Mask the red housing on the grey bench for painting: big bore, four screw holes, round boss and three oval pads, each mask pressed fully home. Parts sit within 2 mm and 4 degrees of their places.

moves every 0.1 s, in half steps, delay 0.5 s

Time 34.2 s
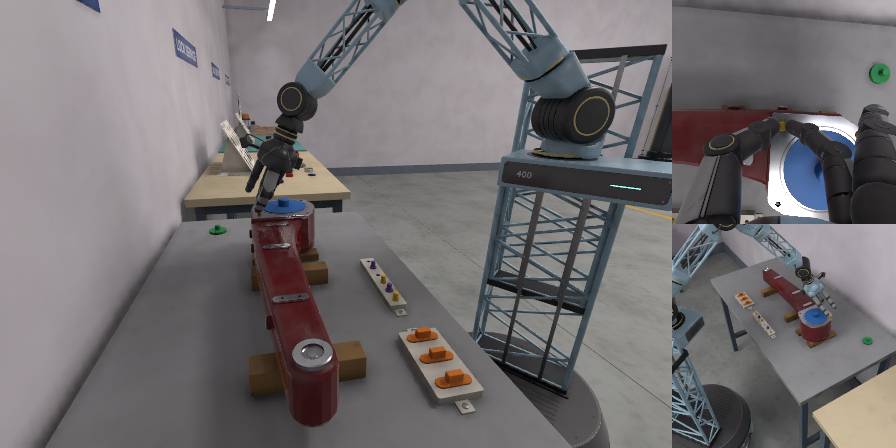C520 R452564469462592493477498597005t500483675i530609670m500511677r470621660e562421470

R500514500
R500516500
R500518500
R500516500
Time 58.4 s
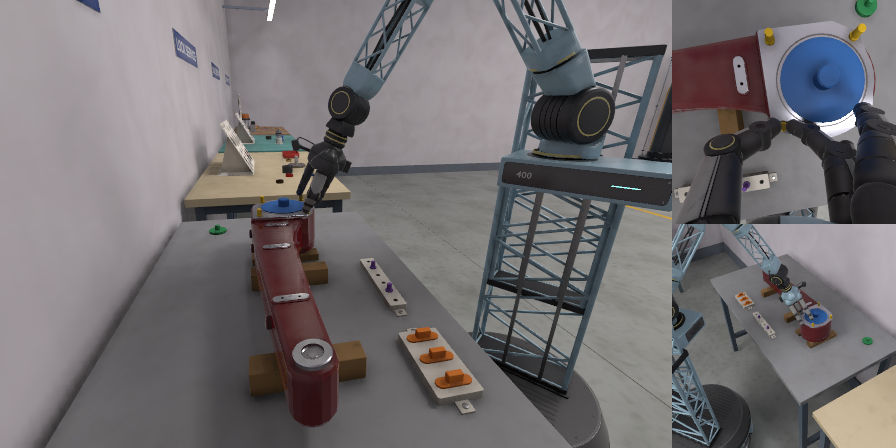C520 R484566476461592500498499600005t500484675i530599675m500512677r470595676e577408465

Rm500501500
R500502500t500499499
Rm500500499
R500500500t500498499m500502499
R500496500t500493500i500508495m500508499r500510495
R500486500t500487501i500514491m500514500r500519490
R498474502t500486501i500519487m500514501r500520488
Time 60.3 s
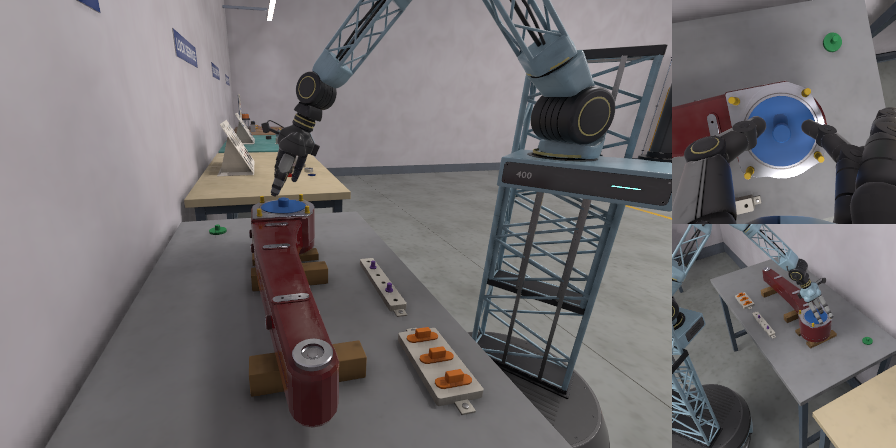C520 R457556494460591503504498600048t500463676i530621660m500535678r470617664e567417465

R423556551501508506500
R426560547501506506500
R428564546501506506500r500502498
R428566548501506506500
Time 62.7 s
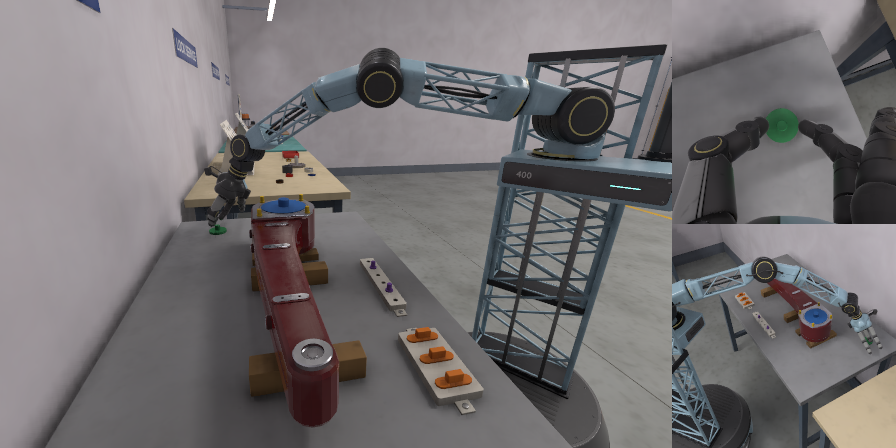C520 R400597530453588511519498598038t500468676i530620661m500529678r470622659e530486485

Rt500504500m500495500
Rt500504500m500495500
Rt500504500m500495500
Rt500504501m500495500
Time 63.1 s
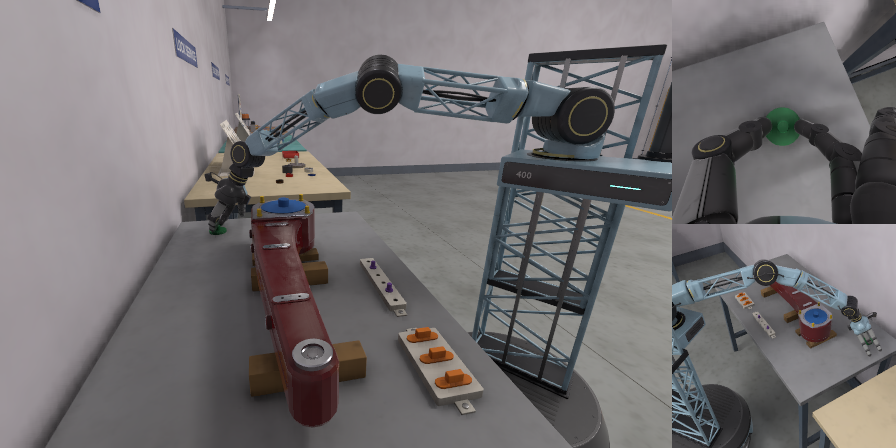C520 R400601530453588511519498598027t500472676i530620661m500523678r470622659e530489485

Rt500504501m500494500
Rt500503499m500493497r500502498
Rt500512495i500501499m500480491r500499500
Rt500520491i500497502m500469483r500496504
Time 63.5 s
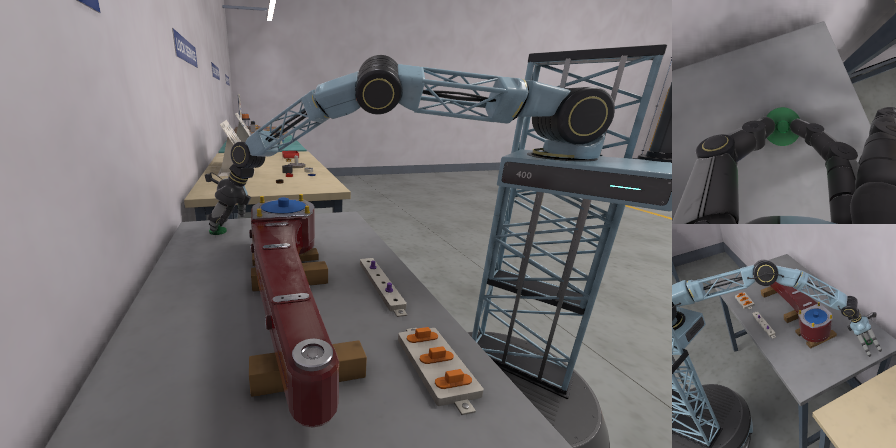C520 R400601530453588511519498598017t500477675i530620661m500517678r470622659e530489485

Rt500523489i500494505m500467481r500493506
R500496500t500523489i500493505m500466481r500493505
R500486500i500495503m500466482r500493505
R502472496i500496503r500493505
R511460479500496500500t500522490i500494504r500493505
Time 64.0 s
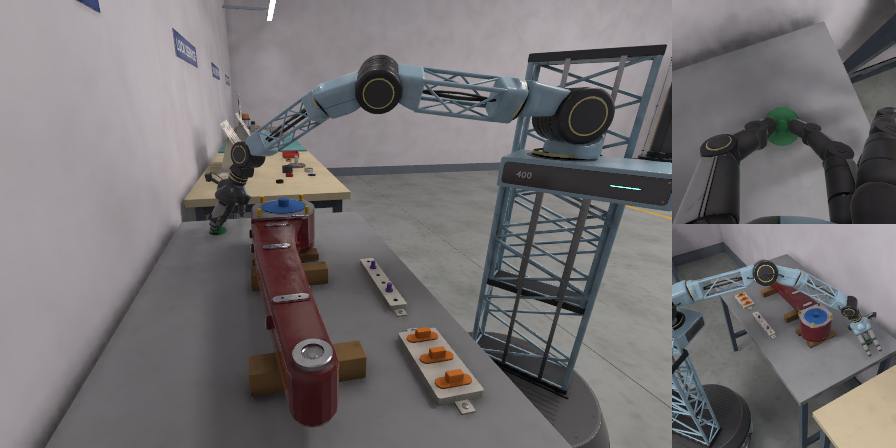C520 R400601530453588511519498598012t500479676i530619662m500514678r470619662e530489485

R523454456500492500500i500493504
R536450434500486500500i500497502r500498501
R546448419500482500500i500498501r500501499
R549448411500482498500i500497501
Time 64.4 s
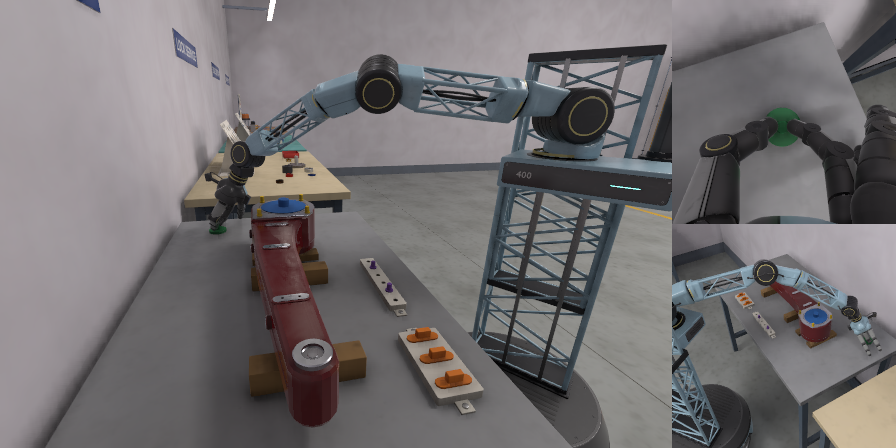C520 R400599530453587511519498598011t500480675i530610669m500514677r470611668e530486485

R549448409500482498500i500498501r500498501
R549450409500480498500i500497501r500496502
R549450409500480498500i500496502
R549450411500480498500i500496502r500496502
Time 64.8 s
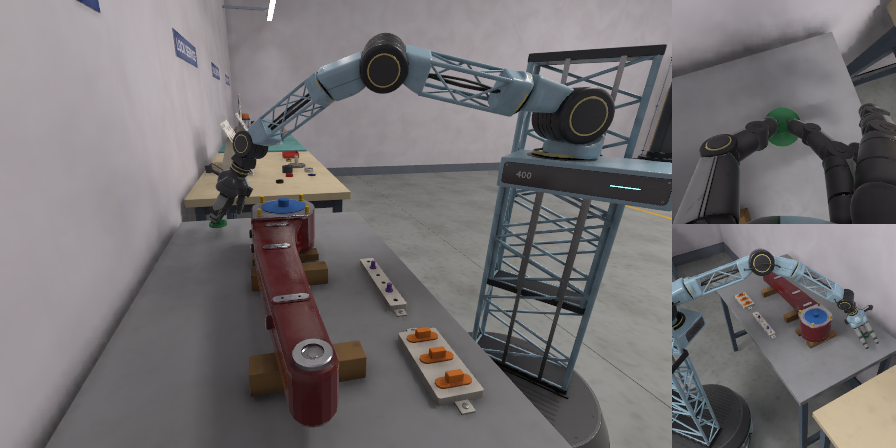C520 R406589519451587507512498599011t500480675i530605672m500514677r470606672e534468479

R549450411500480498500i500496502r500496502
R549450409498480498500
R549450409498482498500r500496502
R549456409500482498500
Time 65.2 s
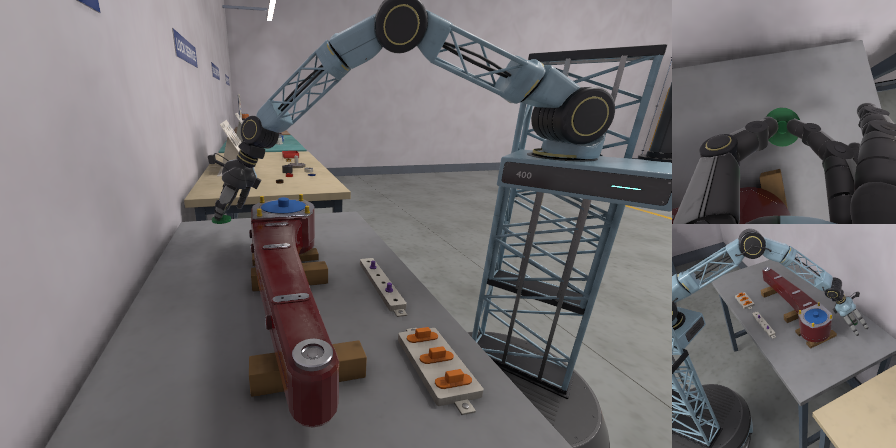C520 R416579500451587501498498600011t500480675i530602673m500514677r470604672e542449474

R552462404500482498500i500498501r500497501
R552472404498482498500
R552482402498480498500
R552492402500478498500i500499500r500498501
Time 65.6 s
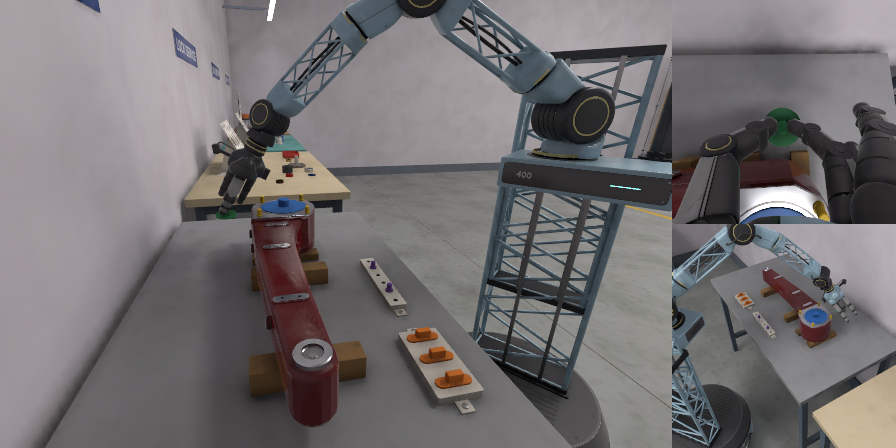C520 R427568480451587494484498599011t500480675i530597675m500514677r470600674e551435469

R552496400500476498500
R554500400498478498500
R554502402498480500500
R554502400500480500500
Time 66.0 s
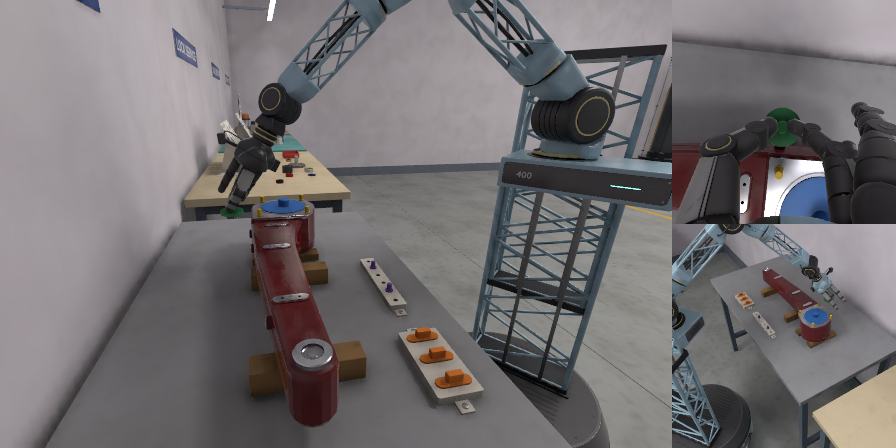C520 R438561460453587488471498596011t500480675i530596676m500514677r470597676e559425464

R555502398500480500500
R555502398498480498500
R554502400498480498500
R554504400500480500500
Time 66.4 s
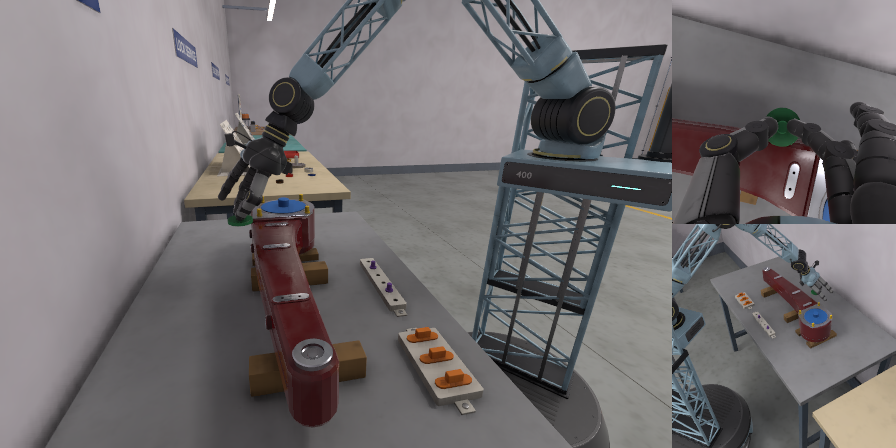C520 R449560439456587480456498590011t500480675i530595676m500514677r470595676e564420461

R554502400500480500500
R554502400500480498500
R554502400498480498500
R555502398498480500500
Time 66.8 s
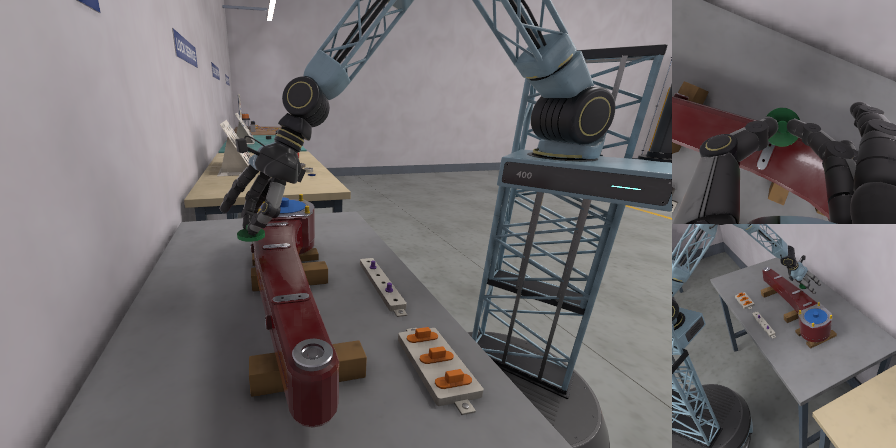C520 R461561417459587474443498582011t500480675i530595676m500514677r470595676e568418455

R552502402500480500500
R552502400500480500500
R555502398500482500500
R554502400498482500500
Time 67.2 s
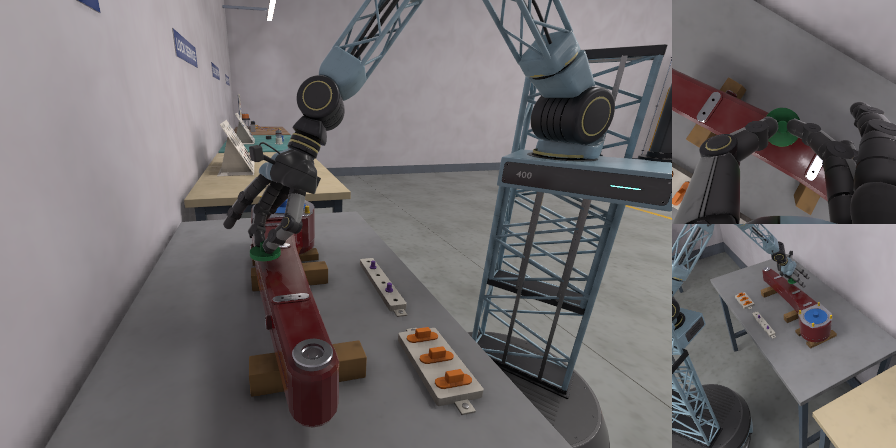C520 R473562395464588469432498573011t500480675i530595676m500514677r470595676e571417448

R554502400498480500500
R551504407500482500500
R546502417500484500500
R534500438500488500500
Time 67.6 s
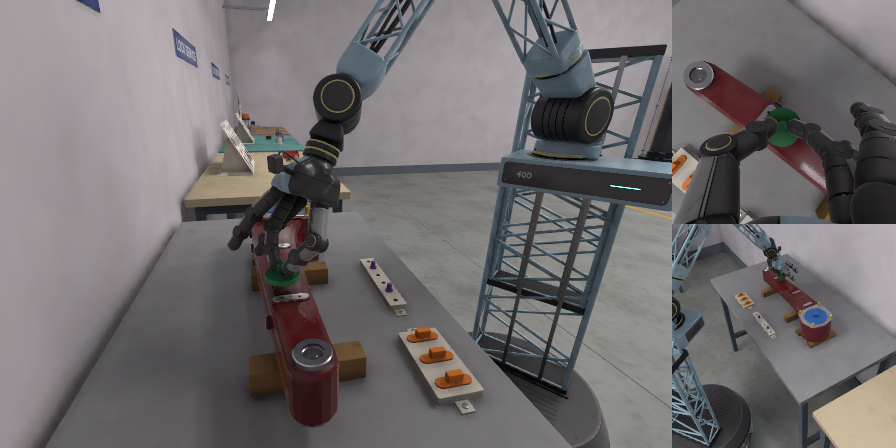C520 R484562374469588464422498563011t500480675i530595676m500514677r470595676e574418439

R518500464498492500500
R508500485
R502498496
hold
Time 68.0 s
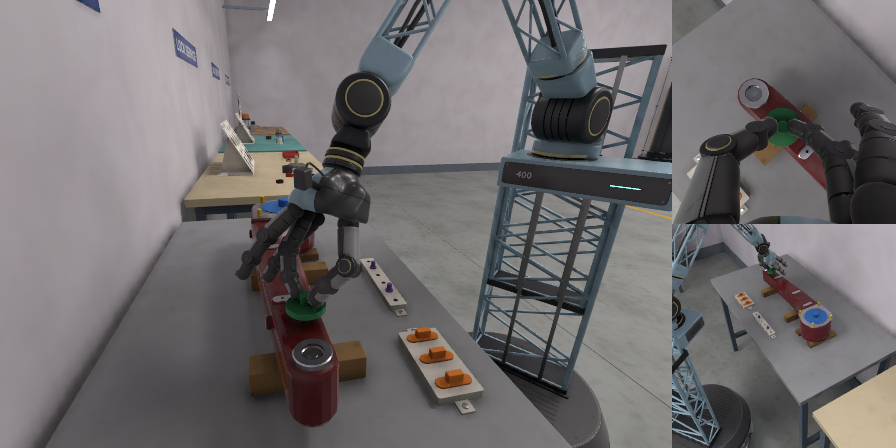C520 R495563353474588460414498552011t500480675i530595676m500514677r470595676e577420430

hold
Rt500523490i500508496m500467483r500509496
R500500500i500514492r500514492
Ri500514492r500514492
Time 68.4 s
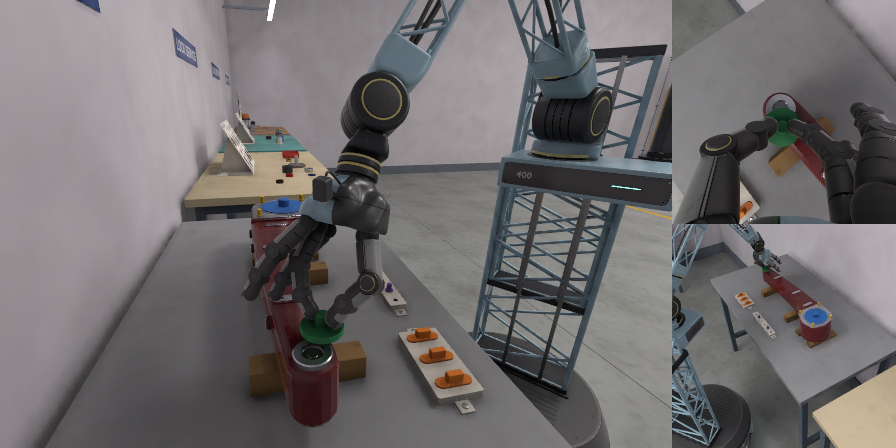C520 R499563346476587458412499548011t500480675i530595676m500514677r470595676e577420429

Ri500513492r500513491
R500500500502500500500i500513491r500513491
Ri500513491r500513490
Ri500511491m500466482r500511492
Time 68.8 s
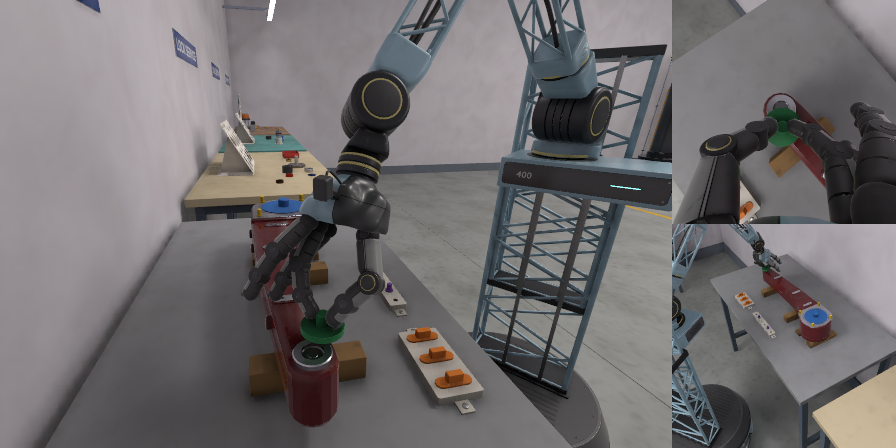C520 R499563346476587458412499548011t500480675i530599674m500514678r470599675e577420429

Ri500508493r500508493
hold
hold
R497500494
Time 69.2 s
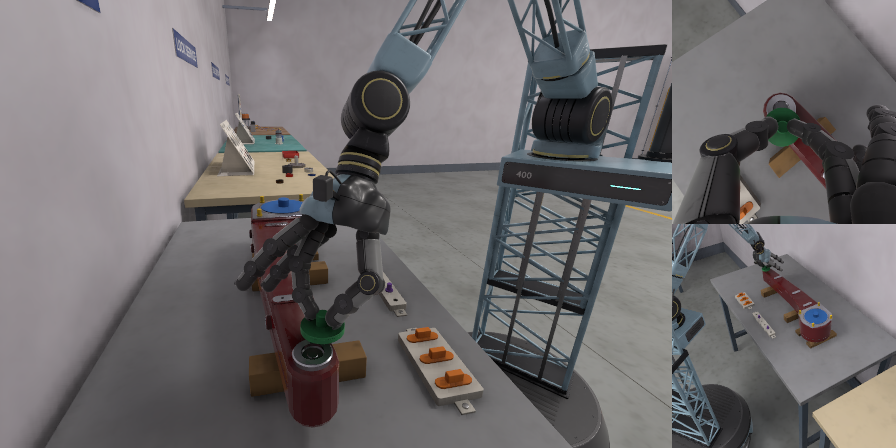C520 R499563346476588458412498547011t500480675i530616664m500514678r470616664e578421428

R493502487498500498500
R491508477
R487510472498500498500
R489506473498500498500
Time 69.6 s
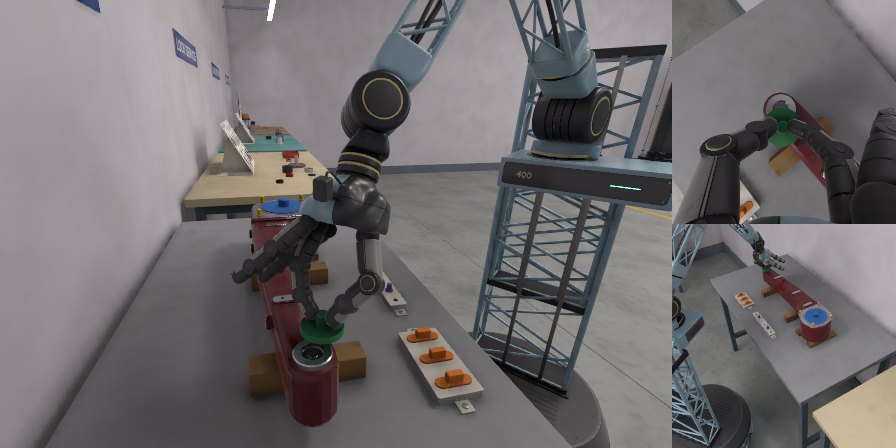C520 R499563346476588458412498548011t500480675i530622660m500514678r470625656e578420428

R492504483498500498500
R495504491
R498506498
R500506498
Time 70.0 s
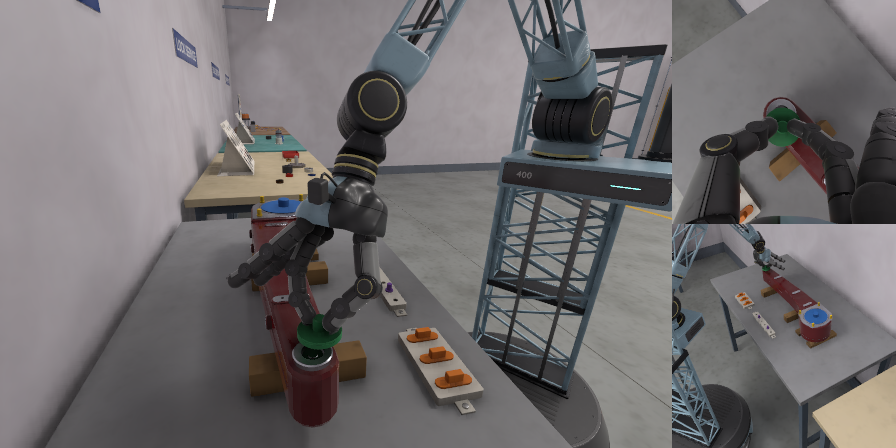C520 R497564343477588458412500547011t500480675i530622660m500514678r470626656e576424425

R502504500
R500504500
R500506502
R500508502
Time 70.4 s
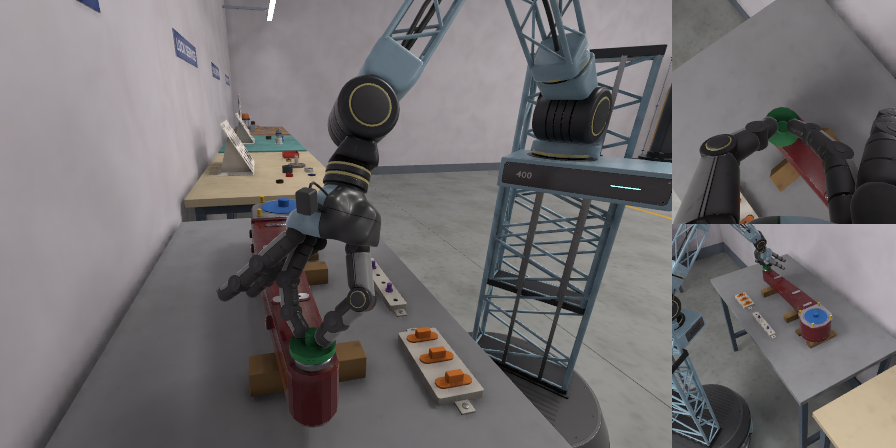C520 R496565339478588457412501547011t500480675i530622660m500514678r470626656e575426424

R500510500
R500510500
R500512500
hold
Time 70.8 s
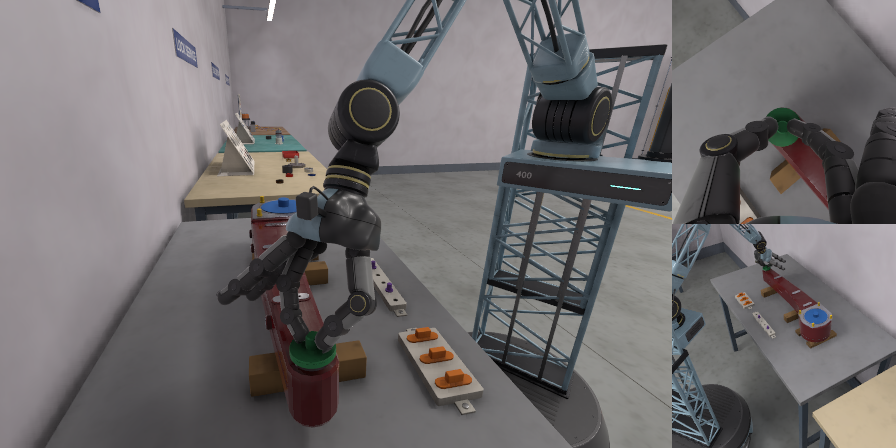C520 R496566339478587457412501547011t500480675i530622660m500514678r470626656e575426424

hold
R500506500
R500500500
R500498500
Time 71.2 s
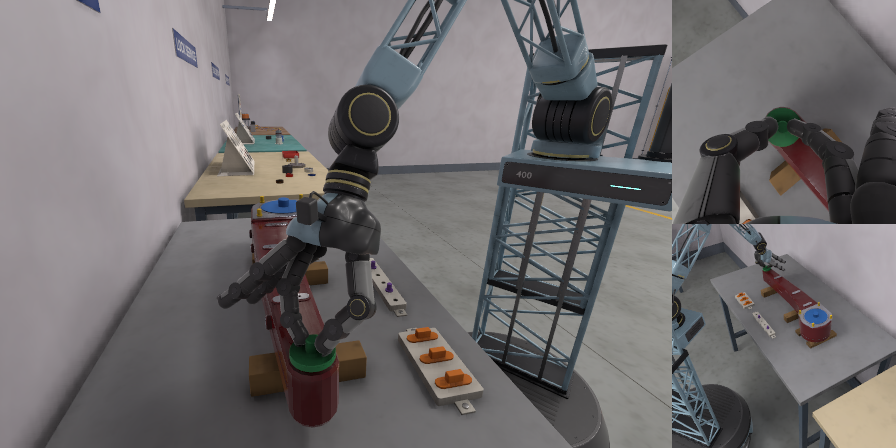C520 R496568339478587457412501547011t500480675i530622660m500514677r470626656e574427424

R500498500
R500496500
hold
hold
R500500500t500512496i500503498m500482493
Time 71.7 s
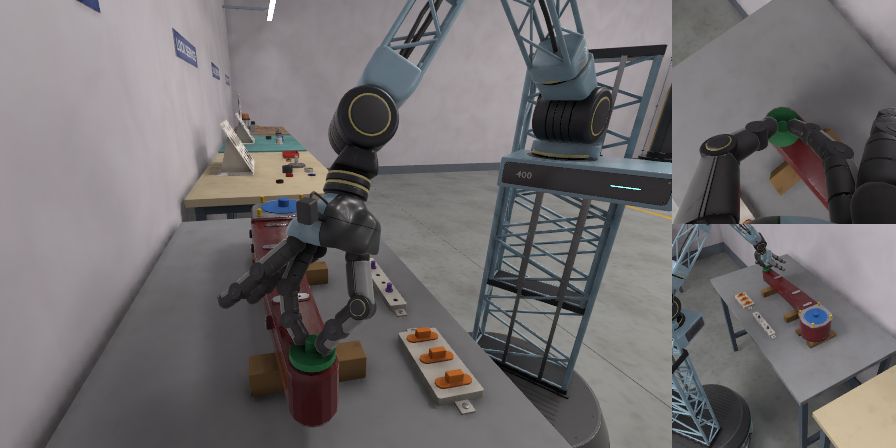C520 R496567339478587457412501547011t500480675i530622660m500514678r470626656e574427424

R500502500t500500499i500501500m500499500
Rt500499500m500501500
Ri500499501
Rt500500499
Rt500499500m500500499
Rt500495500m500504500
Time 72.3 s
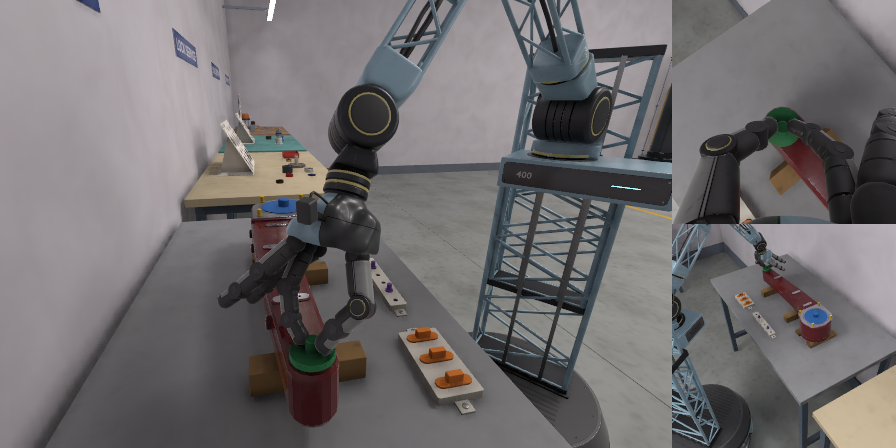C520 R496567339478587457412501547012t500479675i530623659m500514678r470626656e574427424

R500496500t500490501i500501499m500512500r500500501
R500486500t500484500i500502498m500516500
R502476502t500487500r500499501
R516468514502504498500t500494500i500503497m500507500
R531468526504510497500t500500501
R548492538506514497500t500502500i500504496
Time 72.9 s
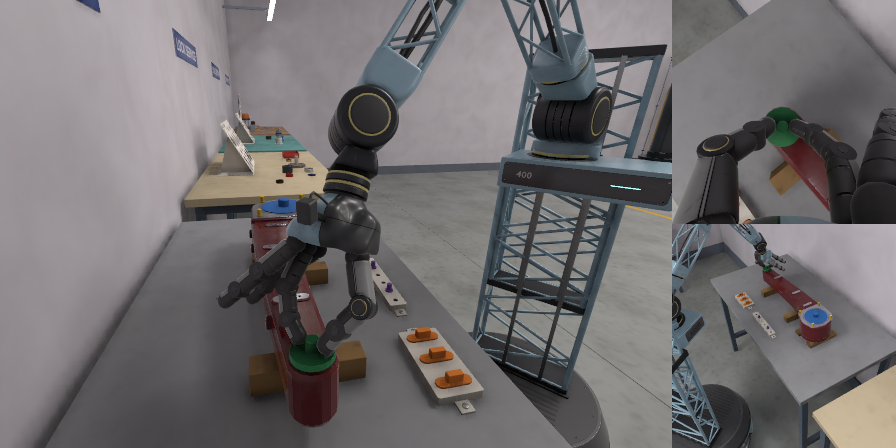C520 R496567339478587457412501547023t500474675i530622659m500520678r470626656e574427424

R555518545509518495500t500502500
R551532542511526491500i500505496e544484469
R544528536513530492500
R548530540513532490500i500503497
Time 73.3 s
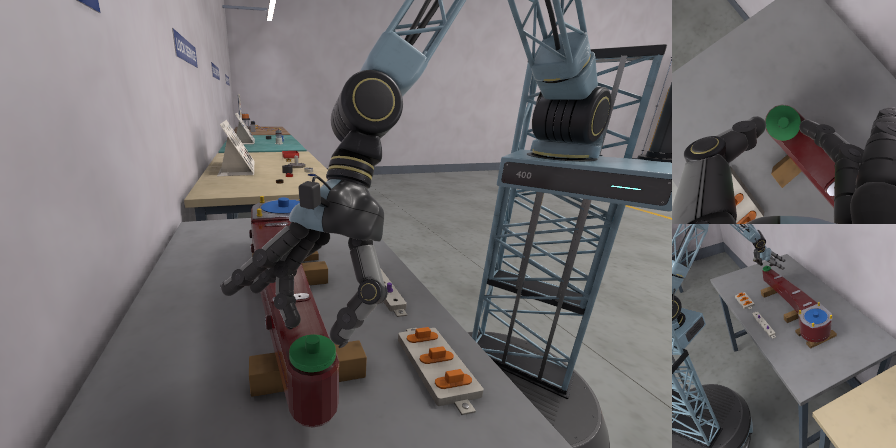C520 R499562342478588459414502550046t500463676i530621660m500532678r470625657e580421424

R557536545515534490500
R560540552515534490500
R564542552515534492500
R564544556515534492500
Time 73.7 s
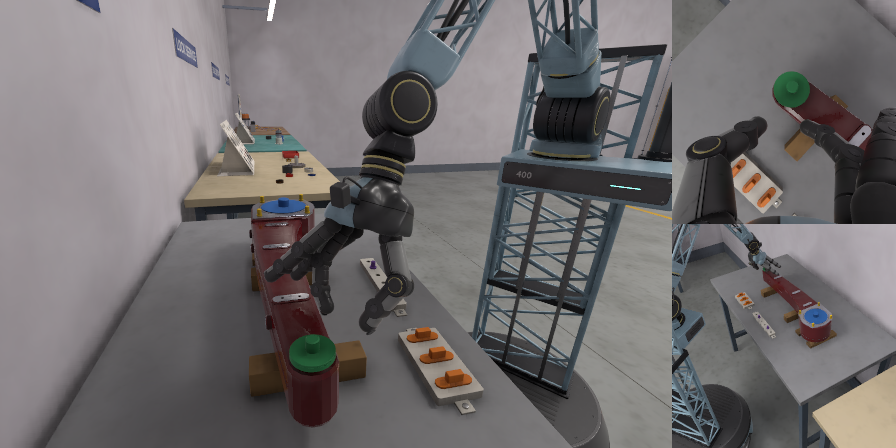C520 R509566351476592469424502565044t500465676i530624658m500532678r470625657e589417419

R566544556515532490500
R566546556515532490500
R564544556517534490500
R558540551515532492500
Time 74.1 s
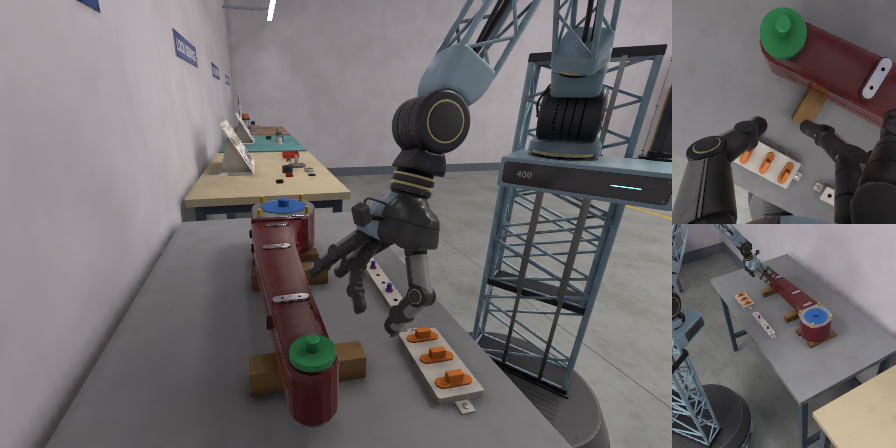C520 R522574362477596483442500582044t500465676i530625657m500532678r470625657e601417407

R551536544513526492500
R536528535511518493500
R524518521506512497500
R511506507504506498500
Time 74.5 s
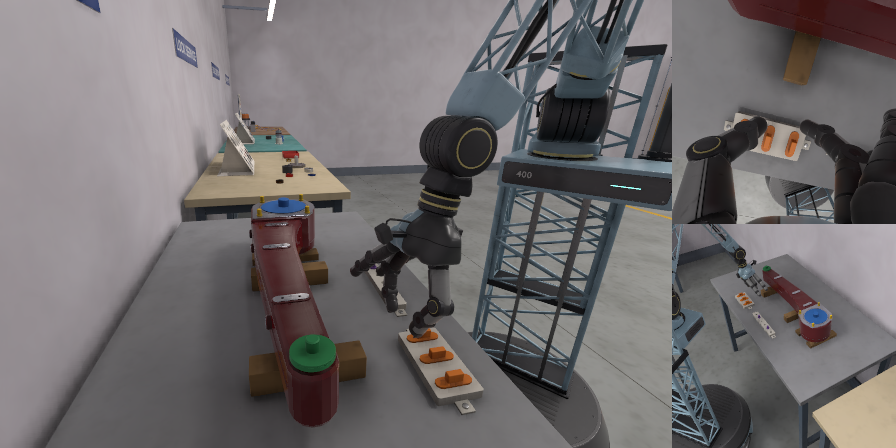C520 R536583375481598498464495593044t500465676i530625657m500532678r470625657e612421397

R504502502
hold
hold
R502508504t500502500m500499500
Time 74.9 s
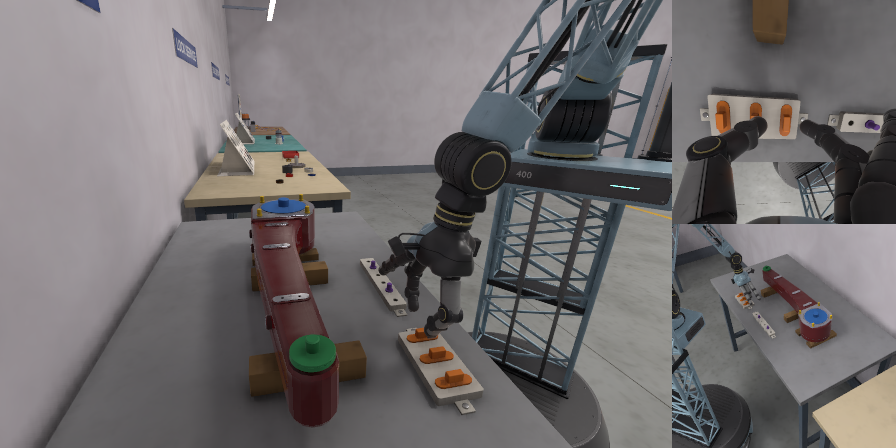C520 R544589382486599507478490597044t500465676i530625657m500532678r470625657e617425390

R503516508t500505500m500496500
R505526511500502500500
R505528509t500505500m500496500
R503528506t500505500m500496500
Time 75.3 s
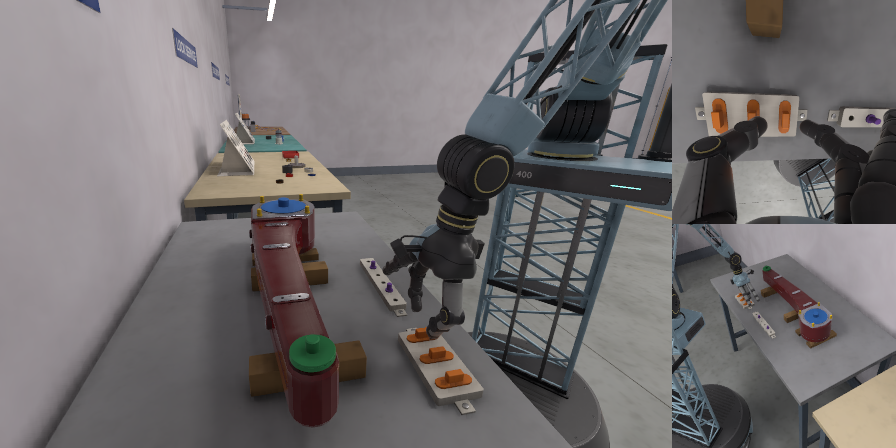C520 R544589382486599508478489597044t500465676i530625657m500532678r470625657e618426389

R502522504t500505500m500496500
R502514502t500505500m500496500
R500508500t500505500m500496500
Rt500505500m500496500
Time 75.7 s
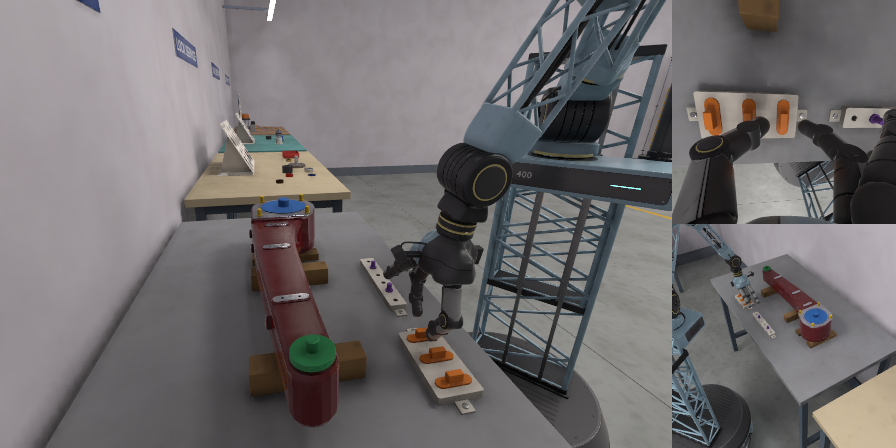C520 R545594384486599508479489597036t500469676i530625657m500529678r470625657e616428389

Rt500505500m500496500
Rt500505500m500496500
Rt500505500m500496500
Rt500505500m500496500
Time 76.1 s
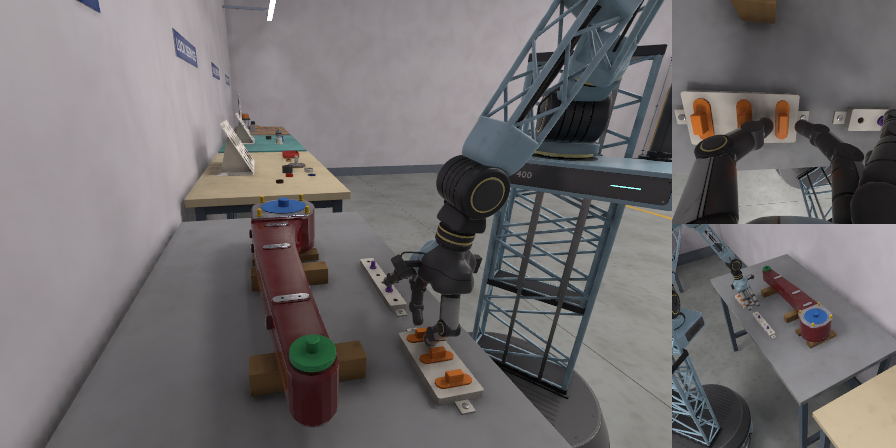C520 R546598385486599508479489597026t500475676i530625657m500524678r470625657e613430388

Rt500505500m500496500
Rt500505500m500496500
Rt500502500m500496500
Rt500504499i500499501m500494498r500499501
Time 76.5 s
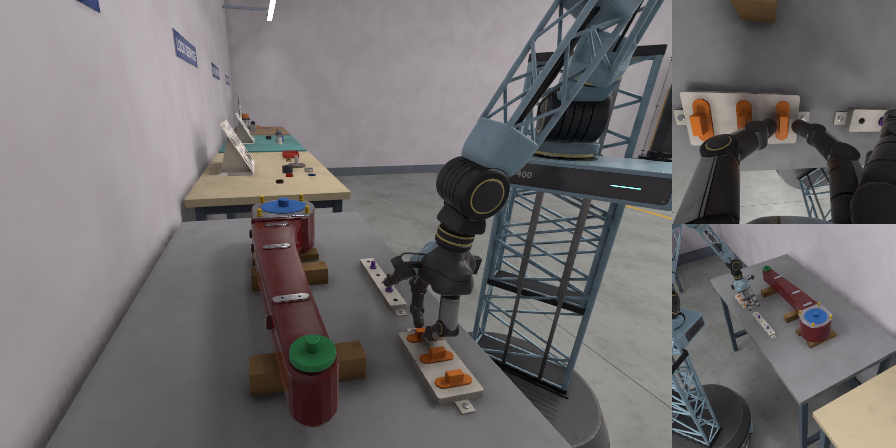C520 R545598385486599508479489597016t500480676i530625657m500519678r470625657e613430388

Rt500512494i500494505m500481491r500494505
Rt500520490i500493506m500469484r500493506
Rt500522488i500493506m500467482r500492506
R500498500t500522489i500492506r500492506
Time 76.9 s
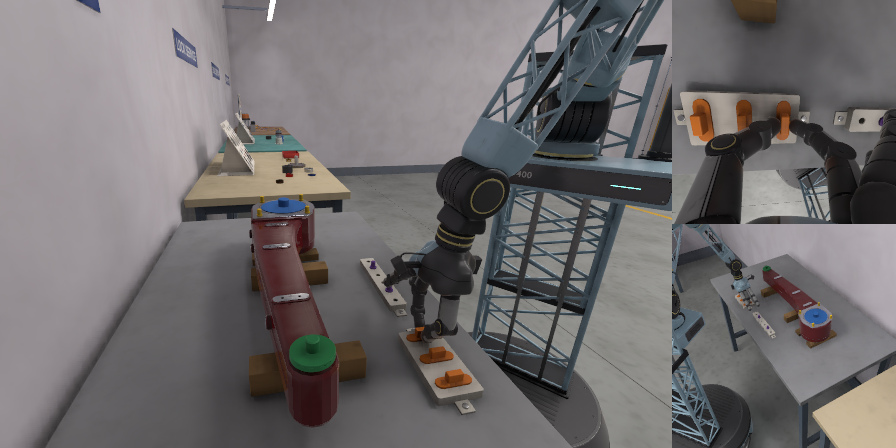C520 R546598384486599508479489597009t500484676i530625657m500517678r470625657e613430388

R500488500i500492506r500492506
R500474502i500492506r500492505
R491460511i500492505r500492505
R479454524i500492505r500492505
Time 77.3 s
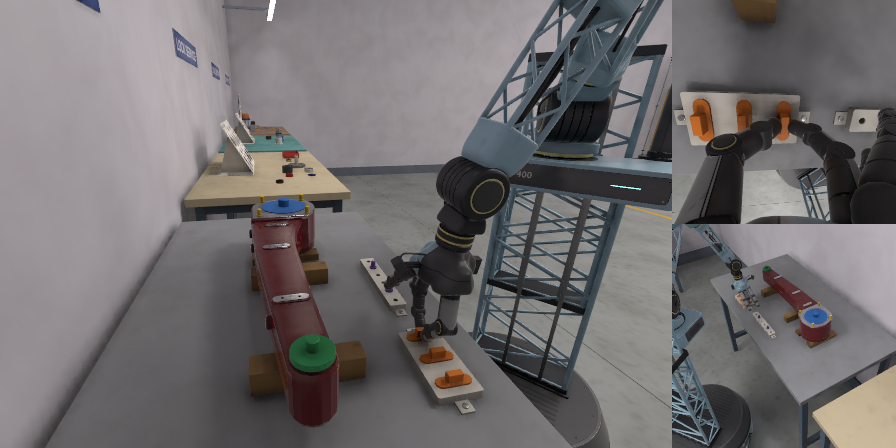C520 R546598384486599508479489597006t500486675i530619662m500514677r470618662e613430388

R458454545i500492505r500492505
R440456563i500492504r500492505
R431456572i500494503r500491504
R433456574
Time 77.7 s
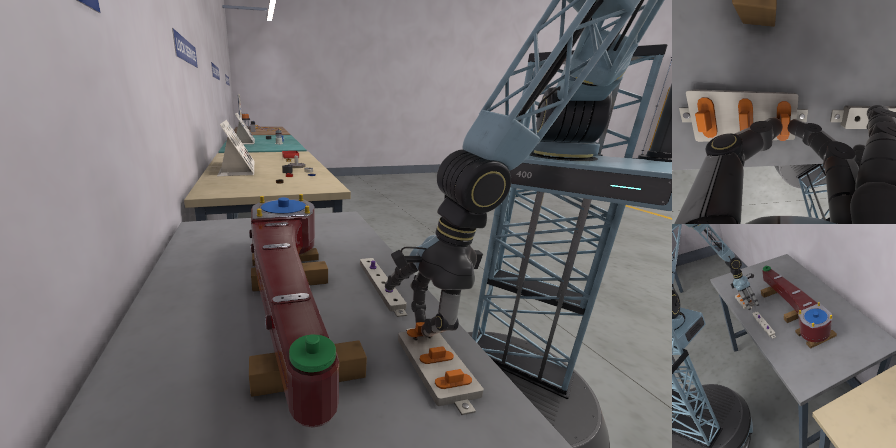C520 R545593385486599508479489597005t500486675i530610669m500514677r470609669e615427390

R433456574i500496502r500495502
R430458576
R431458574
R433458574
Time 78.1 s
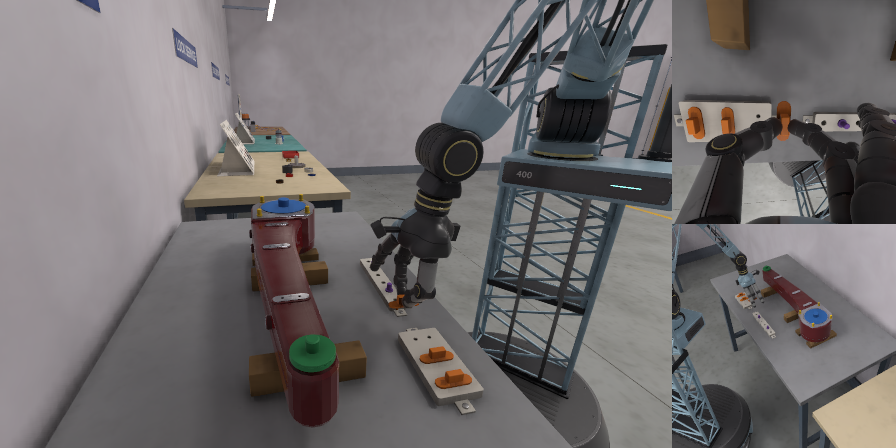C520 R534584397486599508479489597005t500486675i530600674m500514677r470599674e610421398

R435458575
R433456574
R433456574
R431458574
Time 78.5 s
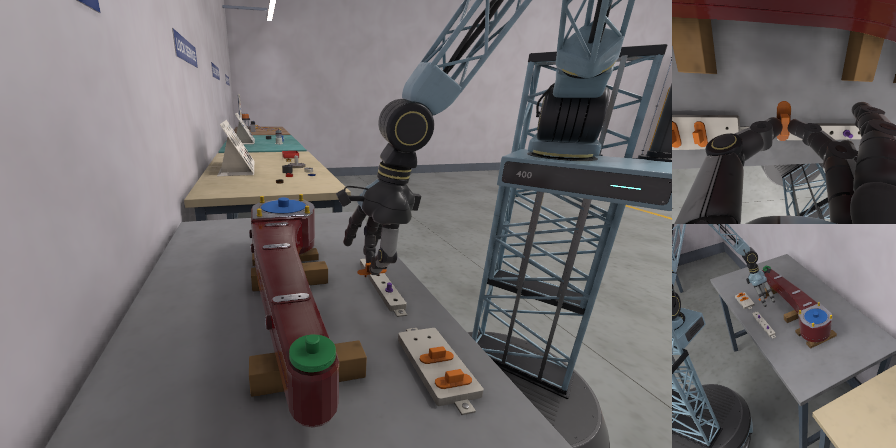C520 R519574413486599508479490597005t500486675i530596676m500514677r470595676e602416409

R430464576
R430472578
R428484580
R428496578
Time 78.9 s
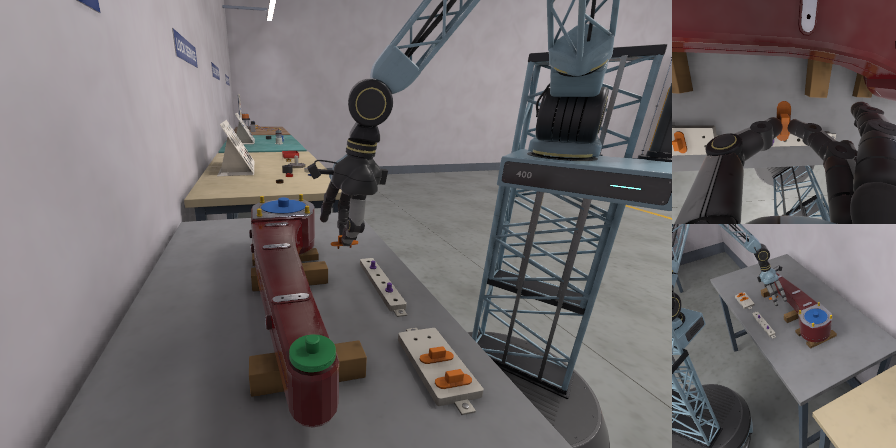C520 R505565429486599508479489597005t500486675i530596676m500514677r470594676e595414418

R433508572
R442514564
R460514546
R475510527
